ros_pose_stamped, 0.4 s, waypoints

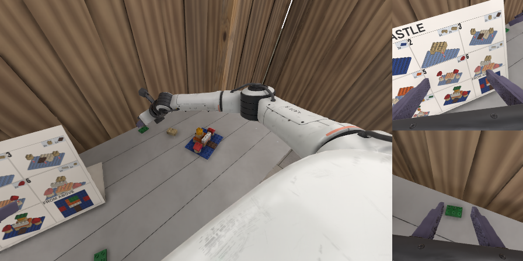R 727 -127 76, 66 25 -71, 35 -93 0, 61. L 487 324 190, 72 -26 -64, -34 -94 0, 128. Base. Camera 137 -45 559, 58 -39 -72, -55 -83 0
right_pose: {position: {x: 0.7267, y: -0.1270, z: 0.0756}, orientation: {x: -0.909, y: -0.166, z: -0.377, w: 0.071}}
right_gripper: {position: 0.0612}
left_pose: {position: {x: 0.4866, y: 0.3245, z: 0.1899}, orientation: {x: 0.892, y: -0.158, z: 0.417, w: 0.073}}
left_gripper: {position: 0.1280}
base: {forward: 0.0000, left: 0.0000, turn_left: 0.000}

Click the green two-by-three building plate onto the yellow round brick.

right_pose: {position: {x: 0.7403, y: -0.1152, z: 0.0587}, orientation: {x: -0.911, y: -0.148, z: -0.378, w: 0.063}}
left_pose: {position: {x: 0.4866, y: 0.3244, z: 0.1899}, orientation: {x: 0.892, y: -0.159, z: 0.417, w: 0.074}}
base: {forward: -0.0001, left: 0.0000, turn_left: 0.000}
